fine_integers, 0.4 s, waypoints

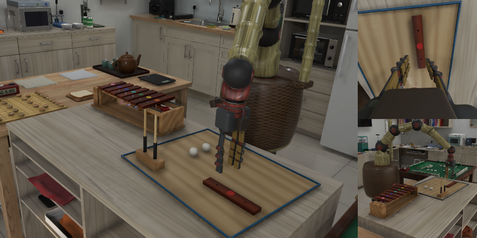R 643 366 101, -1 -2 -100, 100 -5 -1, 48. Base. Camera 1350 945 607, -61 -70 -38, -76 64 5
64343,36620,10091,22723,21614,-320,4807,0,0,0

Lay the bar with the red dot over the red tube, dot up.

65309,40374,7050,21675,22705,-58,4808,1,1,1
